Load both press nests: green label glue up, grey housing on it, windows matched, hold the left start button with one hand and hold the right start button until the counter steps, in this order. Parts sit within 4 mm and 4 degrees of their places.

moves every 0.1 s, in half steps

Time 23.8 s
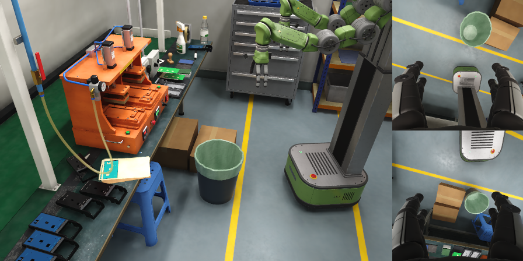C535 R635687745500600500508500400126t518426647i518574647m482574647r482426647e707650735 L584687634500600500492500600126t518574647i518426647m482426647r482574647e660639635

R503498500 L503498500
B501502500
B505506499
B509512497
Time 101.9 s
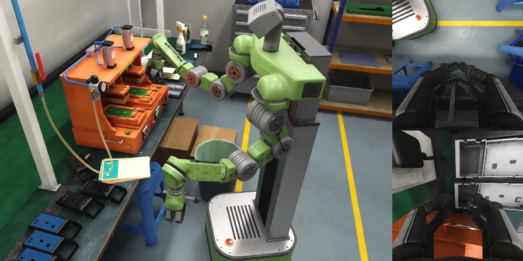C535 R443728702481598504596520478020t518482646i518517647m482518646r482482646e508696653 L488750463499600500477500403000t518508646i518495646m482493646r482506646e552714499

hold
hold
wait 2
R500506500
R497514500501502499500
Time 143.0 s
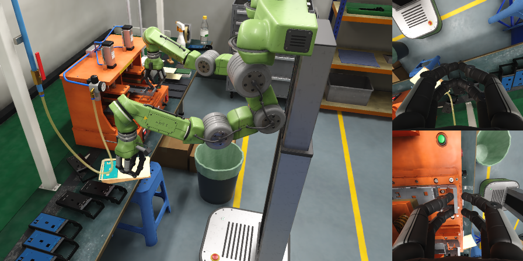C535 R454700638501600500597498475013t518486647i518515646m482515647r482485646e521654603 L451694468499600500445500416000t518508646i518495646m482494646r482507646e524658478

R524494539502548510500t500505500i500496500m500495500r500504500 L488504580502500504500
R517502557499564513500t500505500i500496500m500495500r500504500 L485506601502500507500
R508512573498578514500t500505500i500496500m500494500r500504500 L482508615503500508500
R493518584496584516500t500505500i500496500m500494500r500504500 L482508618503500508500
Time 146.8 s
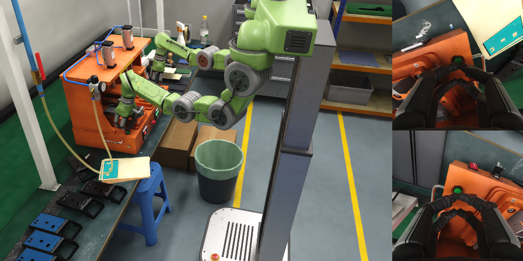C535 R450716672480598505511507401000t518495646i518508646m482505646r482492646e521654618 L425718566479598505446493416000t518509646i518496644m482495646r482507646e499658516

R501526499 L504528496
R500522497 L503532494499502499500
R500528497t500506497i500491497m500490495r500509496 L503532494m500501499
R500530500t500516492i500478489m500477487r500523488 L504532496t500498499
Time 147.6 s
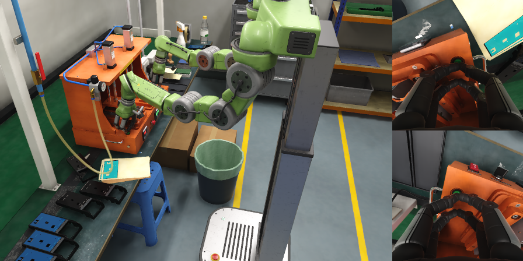C535 R450719671480598506510508401000t518498644i518508644m482503645r482494645e520655618 L425719565479598506446494416000t518508645i518498642m482497644r482507645e498658516

Rm500467477r500533478 Lt500476486
Rm500466477 Lm500529480
Li500530482
Lt500476487m500529480
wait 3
Li500531481
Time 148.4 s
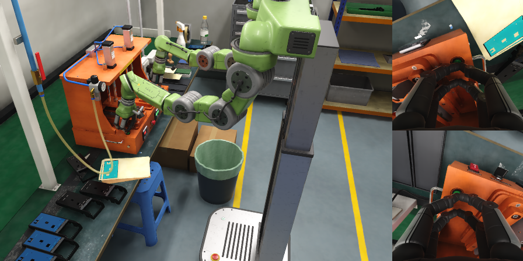C535 R450719671480598506510508401000t518498644i518508644m482503646r482494645e520654618 L425719565479598506446493416000t518507645i518498643m482497644r482506645e498658516

hold
hold
hold
hold
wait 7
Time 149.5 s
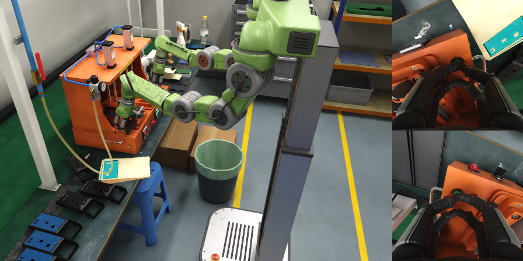C535 R450719671480598506510508401000t518499644i518508644m482503646r482494645e520654618 L425719565479598506446493416000t518507645i518498643m482497644r482507645e498658516

hold
hold
hold
hold
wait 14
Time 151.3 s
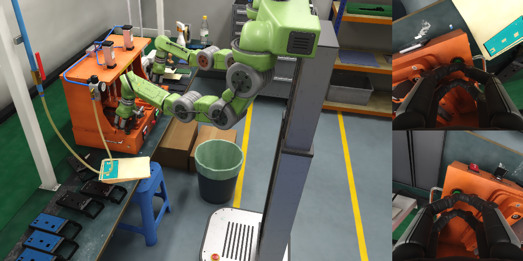C535 R450719671480598506510508401000t518499644i518508644m482503646r482494645e520654618 L425719565479598506446493416000t518507645i518498643m482497644r482507645e498658516

hold
hold
hold
hold
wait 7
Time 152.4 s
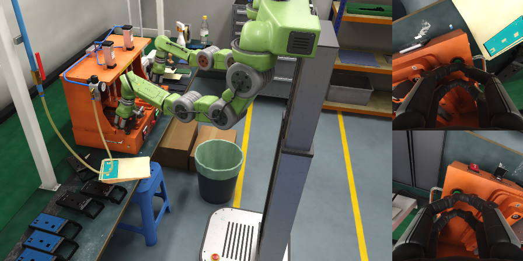C535 R450719671480598506510508401000t518499644i518508644m482503646r482494645e520654618 L425719565479598506446493416000t518507645i518498643m482497644r482507645e498658516

hold
hold
hold
hold
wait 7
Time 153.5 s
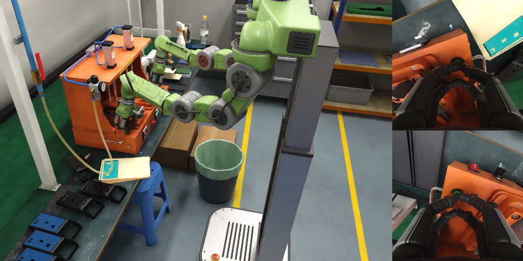C535 R450719671480598506510508401000t518499644i518508644m482503646r482494645e520654618 L425719565479598506446493416000t518507645i518498643m482497644r482507645e498658516

hold
hold
hold
hold
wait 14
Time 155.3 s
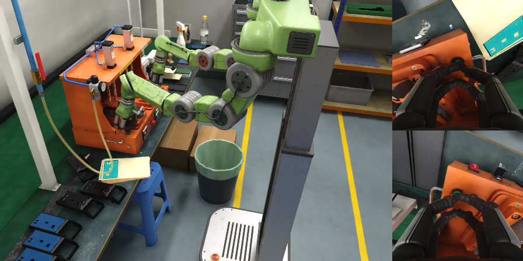C535 R450719671480598506510508401000t518499644i518508644m482503646r482494645e520654618 L425719565479598506446493416000t518507645i518498643m482497644r482507645e498658516

hold
hold
hold
hold
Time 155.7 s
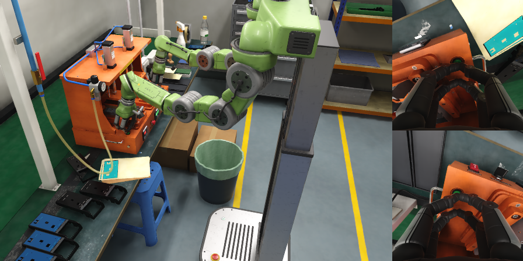C535 R450719671480598506510508401000t518499644i518508644m482503646r482494645e520654618 L425719565479598506446493416000t518507645i518498643m482497644r482507645e498658516

hold
hold
hold
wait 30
R500522500 L503520497i500530481
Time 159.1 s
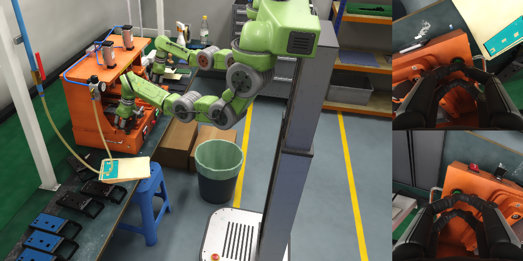C535 R450719671480598506510508401000t518499644i518508644m482503646r482494645e520654618 L425719565479598506446493416000t518507645i518498643m482497644r482507645e498658516

R500510500t500515491i500473486m500475484r500526485 L503510497t500481490i500523487m500522486r500474484
R503490500t500501498i500490496m500493495r500509495 L506490497t501495497i500504498m500505497r500491495
R507468498t500489502i500504502m500509501r500494501 L508470497t501505501i500489503m500491502r500506501
R520450494t500488502i500507502m500511501r500492501 L520448494t500507501i500488503m500490502r500508501
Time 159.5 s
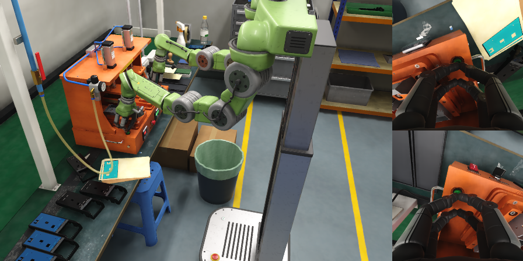C535 R450717672481598505511507401000t518495645i518507644m482504646r482493645e521654617 L425717565480598504446493416000t518508646i518497644m482495645r482507645e499658516

R538432489e525504488 L539432487
R560430483 L562434481m500495501e533506485
R573436478t500499500 L573438481
R572450479 L570450481
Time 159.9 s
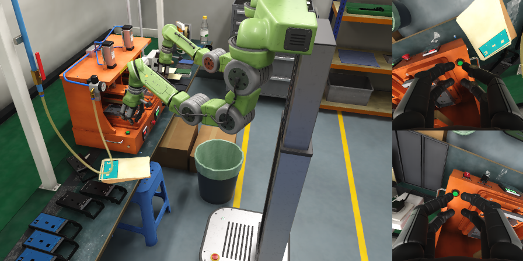C535 R459703670479598506510508401013t518485647i518514646m482514647r482486646e530656613 L434704563479598505446493416012t518515647i518487646m482486646r482514646e508659511

R562458484 L562458484i500499500
R544470489 L544472489
R527482492 L527484492
R513492495 L513492495
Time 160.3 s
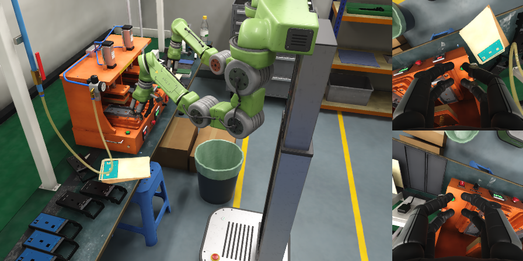C535 R472695667479598505511508401013t518485647i518514646m482515647r482485647e536656610 L446695560479598505446493416013t518515647i518486646m482486647r482514646e514658508

L506496497
hold
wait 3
L503500497
hold
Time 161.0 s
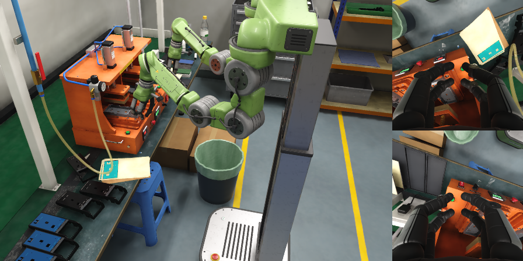C535 R472695667480598505511507401013t518485647i518514646m482515647r482485647e536655610 L447695560480598505446493416013t518515647i518486646m482486647r482514646e514658508

L503500500
hold
L503500497
hold
Rt500495500i500506500m500505500r500495500 Lt500505500i500494500m500494500r500506500
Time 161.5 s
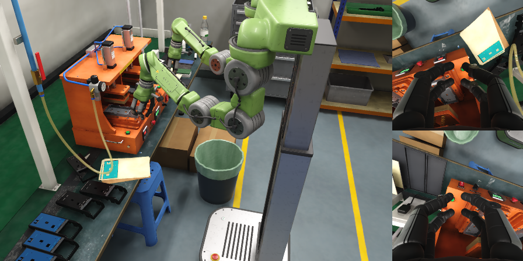C535 R472695667480598505511507401013t518485647i518514646m482515647r482485647e536655610 L447695560480598505446493416014t518515647i518485646m482486647r482514646e514658508

Rt500489500i500511500m500511500r500489500 Lt500511500i500489500m500488500r500512500
Rt500485500i500516500m500516500r500484500 Lt500515500i500484500m500484500r500516500
Rt500483500i500518500m500518500r500482500 Lt500517500i500482500m500482500r500518500
Rt500483500i500518500m500518500r500482500 Lt500517500i500481500m500482500r500518500
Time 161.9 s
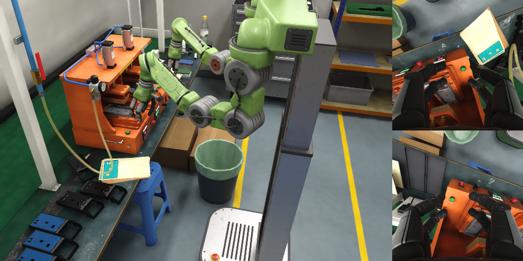C535 R472695667480598505511507401050t518467647i518532647m482532647r482468647e536655610 L447695560480598505446493416050t518534647i518467647m482467647r482533646e514658508

Rt500483500i500518500m500518500r500482500 Lt500517500i500481500m500481500r500519500
Rt500483500i500519500m500518500r500481500 Lt500518500i500482500m500481500r500519500
Rt500482500i500519500m500519500r500481500 Lt500518500i500482500m500481500r500519500
Rt500482500i500518500m500519500r500481500 Lt500517500i500482500m500482500r500518500
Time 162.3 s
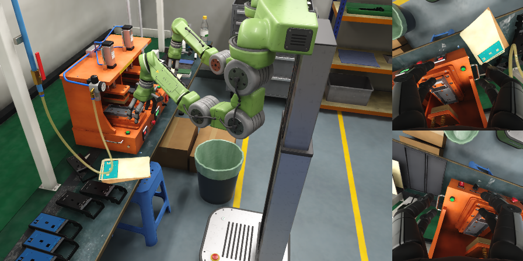C535 R472695667480598505511507401095t518444647i518555647m482555647r482445647e536655610 L447695560480598505446493416096t518557647i518445647m482444647r482556647e514658508

Rt500482499i500518499m500518499r500482499 Lt500517500i500482500m500482500r500518500
Rt500487500i500516499m500516499r500484499 Lt500514499i500484499m500485499r500515499
Rm500510499
Rt500495500r500496500 Lt500504500i500496500r500504500
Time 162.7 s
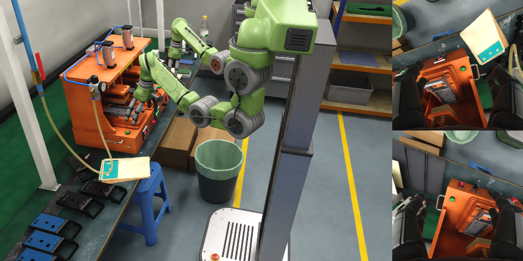C535 R472695667480598505511507401126t518428647i518574646m482574646r482426646e536656610 L447695560480598505446493416126t518573646i518426646m482427646r482573646e514658508

Lm500499500
Rt500499499
hold
hold
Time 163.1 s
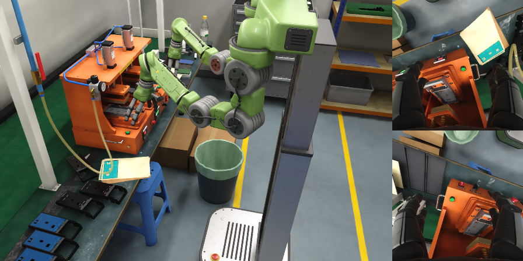C535 R472695667480598505511507401126t518426646i518574646m482574646r482426646e536656610 L447695560480598505446493416126t518574647i518426647m482426646r482574647e514658508

hold
hold
hold
hold
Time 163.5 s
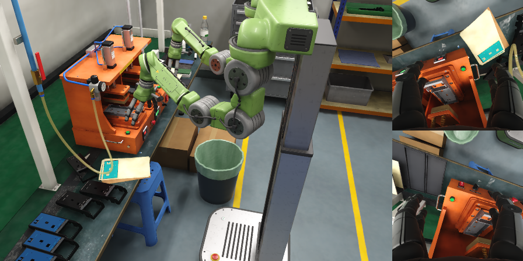C535 R472695667480598505511507401126t518426646i518574646m482574646r482426647e536656610 L447695560480598505446493416126t518574647i518426647m482426646r482574647e514658508

hold
hold
hold
hold
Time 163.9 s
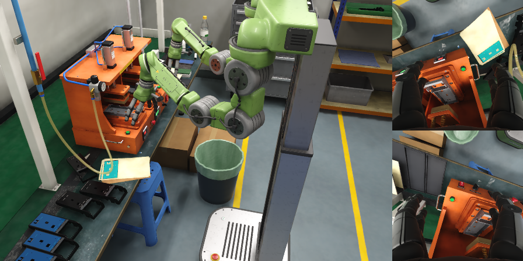C535 R472695667480598505511507401126t518426646i518574646m482574646r482426647e536656610 L447695560480598505446493416126t518574647i518426647m482426646r482574647e514658508

done
